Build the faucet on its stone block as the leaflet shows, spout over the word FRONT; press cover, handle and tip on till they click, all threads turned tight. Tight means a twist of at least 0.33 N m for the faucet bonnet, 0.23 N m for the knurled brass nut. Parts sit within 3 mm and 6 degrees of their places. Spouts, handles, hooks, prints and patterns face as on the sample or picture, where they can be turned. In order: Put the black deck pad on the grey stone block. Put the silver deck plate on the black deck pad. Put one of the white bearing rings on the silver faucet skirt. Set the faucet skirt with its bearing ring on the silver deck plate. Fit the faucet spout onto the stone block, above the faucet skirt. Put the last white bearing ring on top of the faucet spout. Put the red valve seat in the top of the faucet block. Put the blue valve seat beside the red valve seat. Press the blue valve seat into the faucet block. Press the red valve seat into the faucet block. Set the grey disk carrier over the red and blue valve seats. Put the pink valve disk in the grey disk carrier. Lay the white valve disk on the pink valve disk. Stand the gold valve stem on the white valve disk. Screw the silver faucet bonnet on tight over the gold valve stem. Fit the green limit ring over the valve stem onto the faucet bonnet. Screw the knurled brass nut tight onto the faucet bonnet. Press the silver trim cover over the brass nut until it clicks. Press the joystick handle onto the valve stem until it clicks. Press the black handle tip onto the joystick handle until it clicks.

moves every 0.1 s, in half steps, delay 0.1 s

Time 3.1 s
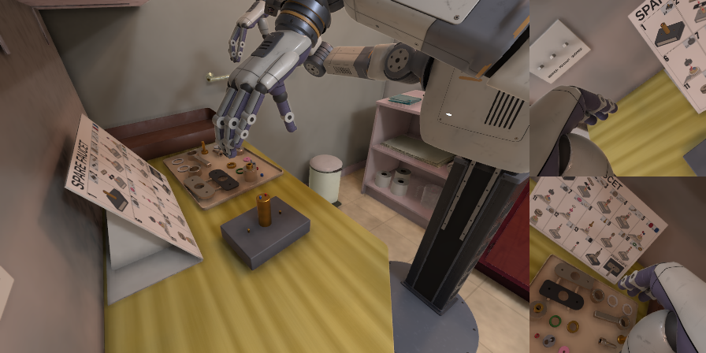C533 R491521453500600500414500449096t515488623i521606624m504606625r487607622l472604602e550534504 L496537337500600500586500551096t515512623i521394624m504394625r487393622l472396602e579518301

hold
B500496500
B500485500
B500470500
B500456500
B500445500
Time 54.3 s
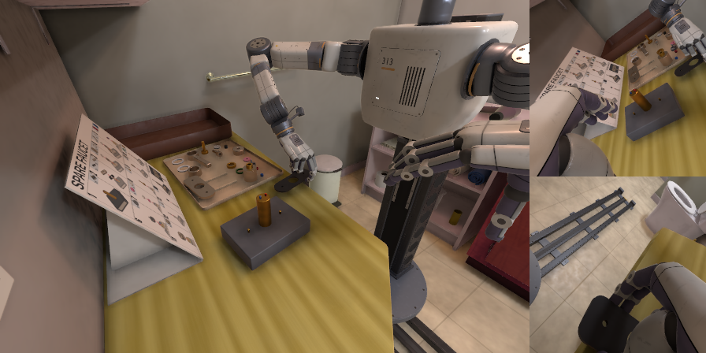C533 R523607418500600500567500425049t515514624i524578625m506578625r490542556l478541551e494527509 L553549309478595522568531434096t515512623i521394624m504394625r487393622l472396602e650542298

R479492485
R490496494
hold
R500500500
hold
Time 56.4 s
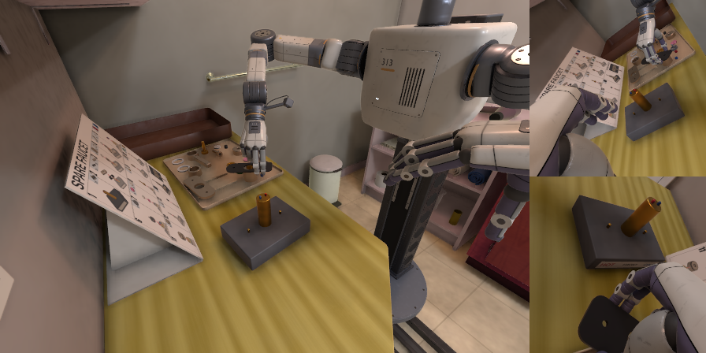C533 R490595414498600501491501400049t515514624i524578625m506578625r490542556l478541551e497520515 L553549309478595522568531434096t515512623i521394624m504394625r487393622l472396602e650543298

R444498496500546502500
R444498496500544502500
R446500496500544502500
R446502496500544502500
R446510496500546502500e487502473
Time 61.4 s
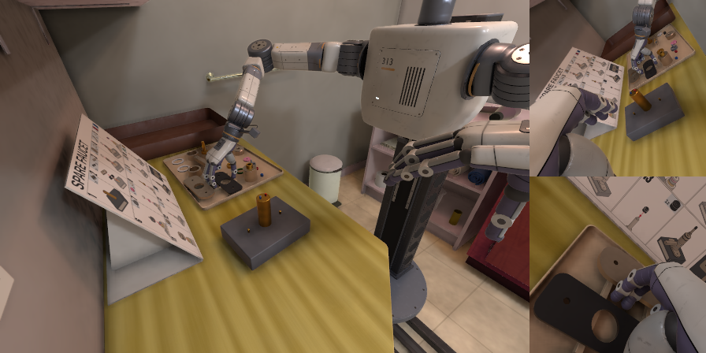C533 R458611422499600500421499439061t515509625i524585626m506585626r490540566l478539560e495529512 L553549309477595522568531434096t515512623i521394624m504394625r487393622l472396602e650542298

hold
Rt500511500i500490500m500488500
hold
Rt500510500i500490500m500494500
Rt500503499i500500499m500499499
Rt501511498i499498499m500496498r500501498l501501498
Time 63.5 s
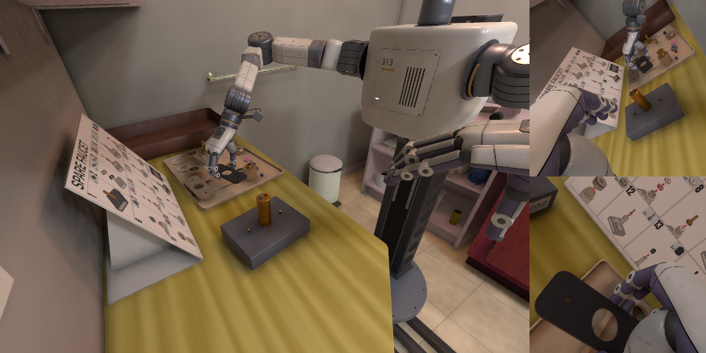C533 R462598415500600501437500422049t515514624i524578625m506578626r490542557l478541552e495522510 L553549309478595522568531434096t515512623i521394624m504394625r487393622l472396602e650542298

R535470436500456500500e486482457
R535472436500456500500e486482453
R533472439500458500500e488484454
R533472439500458500500
R533470437500458500500
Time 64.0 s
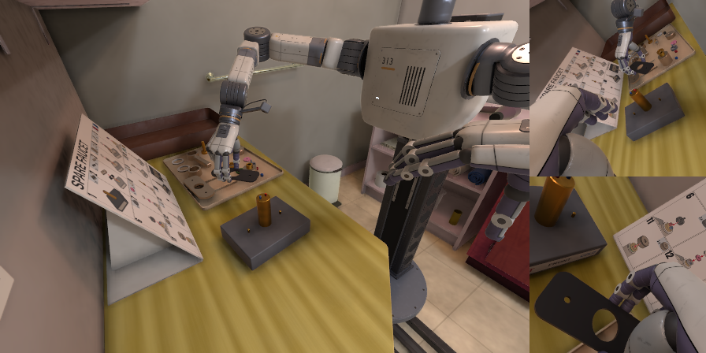C533 R471591400500600500469500405049t515514624i524578625m506578626r490543556l478542551e492517500 L553549309478595522568531434096t515512623i521394624m504394625r487393622l472396602e650542298

R535472436500456500500
R535474438498456500500
R533472439498456500500
R533472439500458500500
R533470437500458500500e493506432
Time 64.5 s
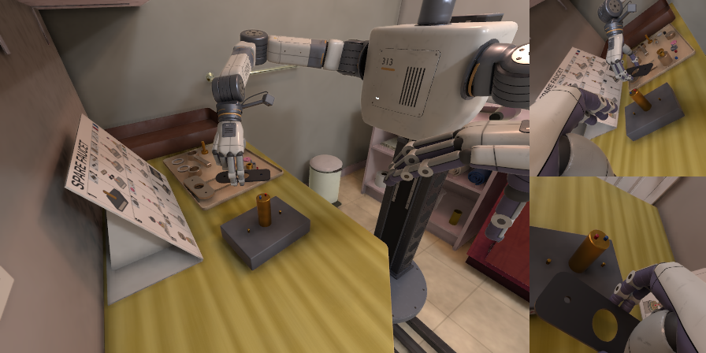C533 R479584385499600500504500400049t515514624i524578625m506578626r490543556l478542551e489519488 L553549309478595522568531434096t515512623i521394624m504394625r487393622l472396602e650542298

R535472436500458498500e495508428
R533470437500458500500e499506428
R535474436500458500500e501514420
R533478437500456500500e507510420
R532490441500458500500
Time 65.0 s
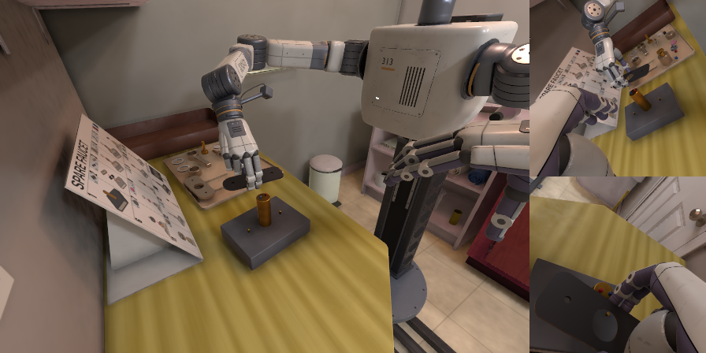C533 R487577370500600500538500407049t515514624i524578625m506578626r490543556l478542551e488521471 L553549309478595522568531434096t515512623i521394624m504394625r487393622l472396602e650542298

R528508449500460500500
R519530467500472500500
R507546488500486500500
R500538500
hold
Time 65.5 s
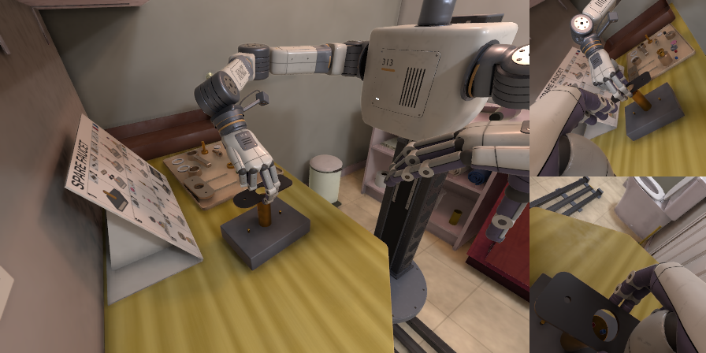C533 R492582359500600500561500421049t515514624i524578625m506578626r490543556l478542551e490528456 L553549309478595522568531434096t515512623i521394624m504394625r487393622l472396602e650543298

R500502500
hold
hold
hold
hold
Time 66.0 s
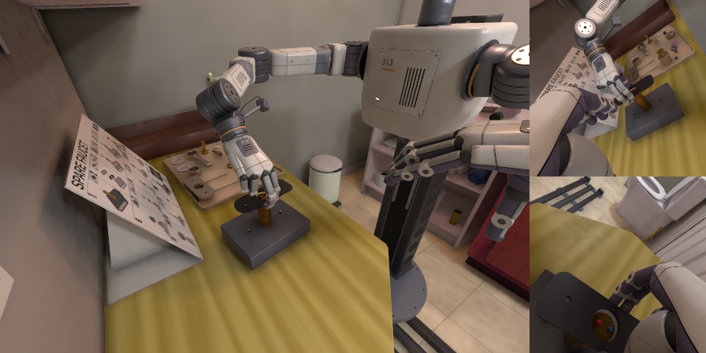C533 R492583359500600500561500421049t515514624i524578625m506578626r490543556l478542551e490528456 L553549309477595522568531434096t515512623i521394624m504394625r487393622l472396602e650543298

R498502502498498500500
R498504502
R498506502
R500508500498500500500
R500510500
R500510500
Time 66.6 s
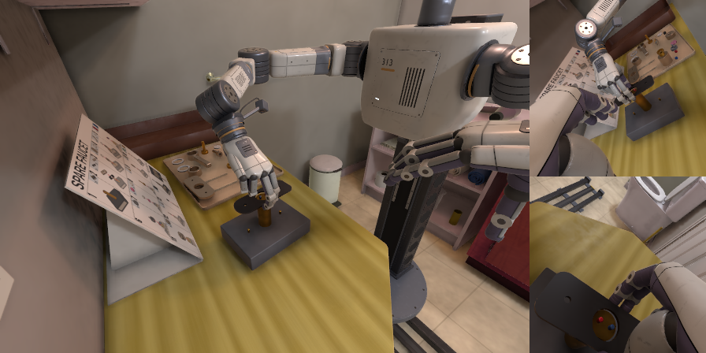C533 R492584360500600498562499421049t515514624i524578625m506578626r490543556l478542551e489530457 L553549309478595522568531434096t515512623i521394624m504394625r487393622l472396602e650543298

R500506500
hold
hold
R502522500t502520497i499491499m500489497
R502544500502500500500e502516496
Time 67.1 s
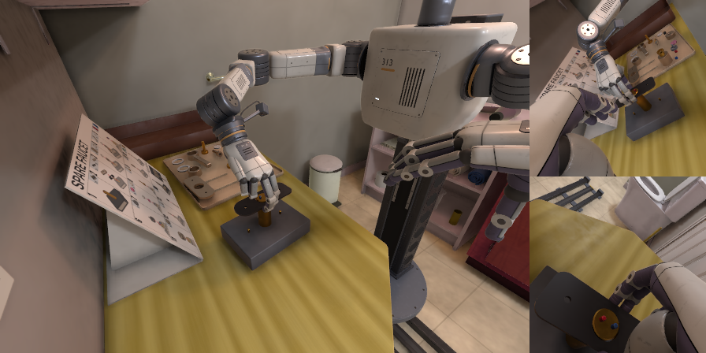C533 R492586360499600498562499421049t515514624i524578625m506578626r490543556l478542551e489531457 L553549309477595522568531434096t515512623i521394624m504394625r487393622l472396602e650543298

R502564500e502526490
R500564498e504528492 Le500500500
R500556500e502530496
R500538500
R500522502
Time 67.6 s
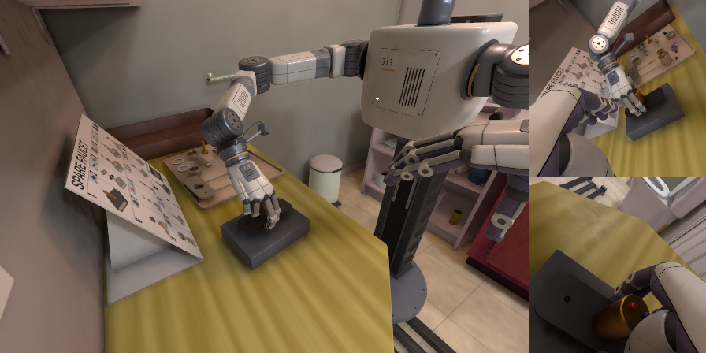C533 R492598360500600499562500421049t515514624i523578625m506578625r490543556l478542551e490536455 L553549309478595522568531434096t515512623i521394624m504394625r487393622l472396602e650543298

hold
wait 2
R500502498
R500504498502498500500
R500506498
R500506500
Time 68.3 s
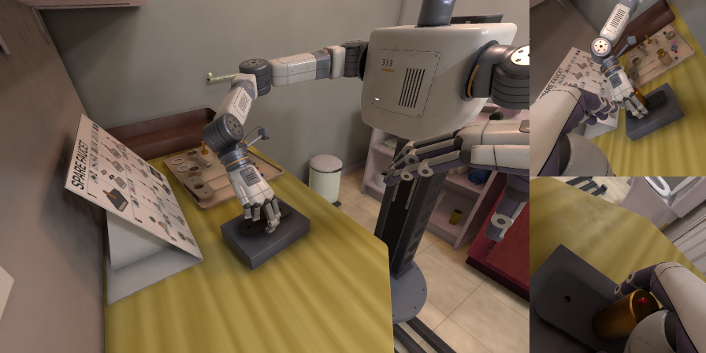C533 R492601360500600499562500421049t515514624i523578625m506578625r490543556l478542551e490538455 L553549309477595522568531434096t515512623i521394624m504394625r487393622l472396602e650543298

R500506500
hold
hold
hold
Rt500510499i500496500m500495499
Rt500501500i500500501m500499500
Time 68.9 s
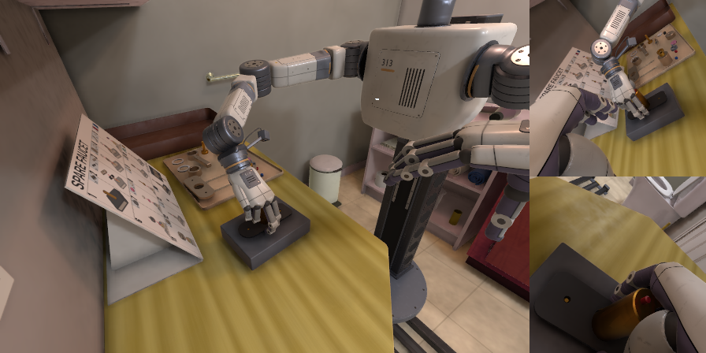C533 R492602359500600500562500422049t515514624i524578625m506578625r490543556l478542551e490538454 L553549309478595522568531434096t515512623i521394624m504394625r487393622l472396602e650543298

Rt500498500i500502500m500502500
Rt500496500i500504500m500504500
Rt500495500i500506499m500507500r500499502l500499501
Rt500496500i500506500m500506500r500498505l501498505
Rt500499500m500505500r500499504l500499503
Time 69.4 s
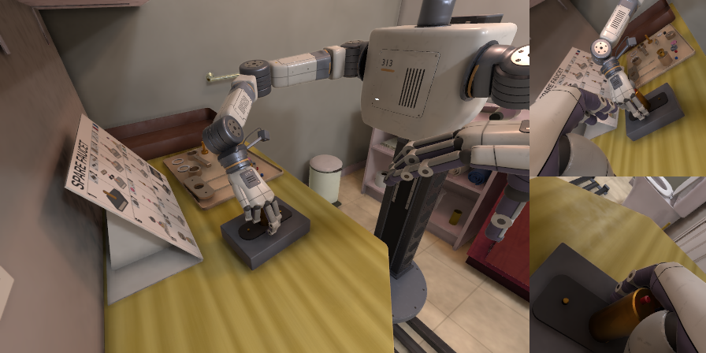C533 R492602359500600500562500422060t515508625i524583625m506583625r490543557l478541552e490538454 L553549309478595522568531434096t515512623i521394624m504394625r487393622l472396602e650543298

Ri500501500m500503500r500497504l501499505
Rt500501500i500499500r500498504l501499504
hold
R500484500r500500502l500499502
R500460500r500500502
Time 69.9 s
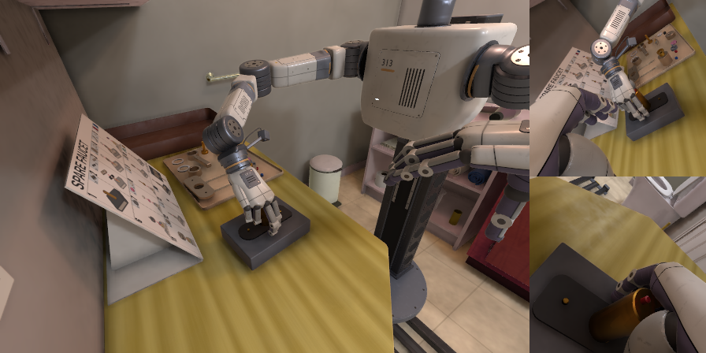C533 R492602359500600500562500422062t515509624i524585626m506587625r490540564l479539558e490538454 L553549309478595522568531434096t515512623i521394624m504394625r487393622l472396602e650543298

R498430500500504500500m500499500l500500501
R500412500500512500500m500498500e495444514 Le498500500
R500400502500522500500r500501501e495432522 Le502490500
R498402504500532500500e495430530
R487414515500540498500e496438538
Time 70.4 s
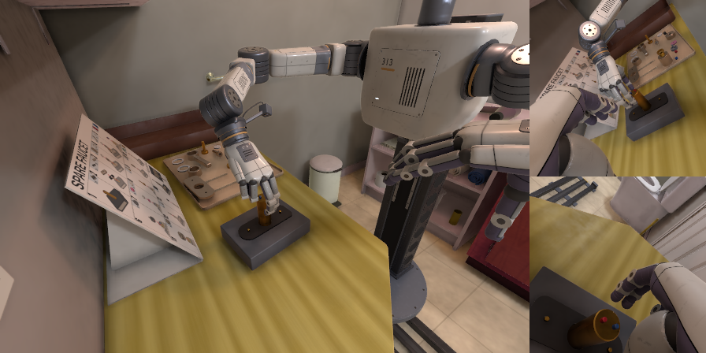C533 R492581360500600500552500415062t515509624i524585626m506585625r490540566l478539559e489525459 L553549309478595522568531434096t515512623i521394624m504394625r487393622l472396602e650542298

R471430529500542498500e496446552
R454460546500542500500e497460562
R442492558500542500500e497476570
R439520563500542500500e497492570
R439534563500542500500e499496566
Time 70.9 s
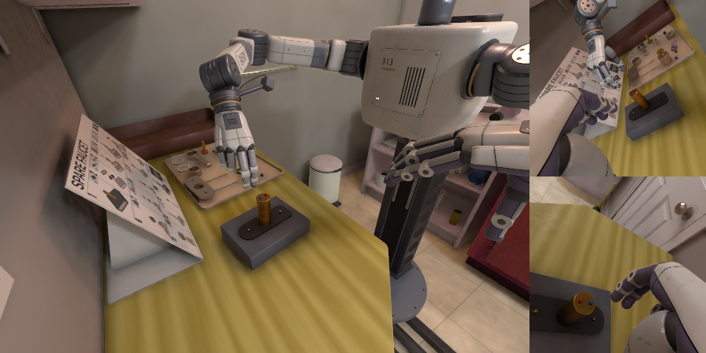C533 R483573369500600500523500403062t515509624i524585626m506585625r490540566l478539559e488517470 L553549309477595522568531434096t515512623i521394624m504394625r487393622l472396602e650542298

R440538561500540500500e500498558
R439540563500540500500e502498554
R439540563500542500500e504496550
R439540563500542500500e506494548
R438538561500542500500
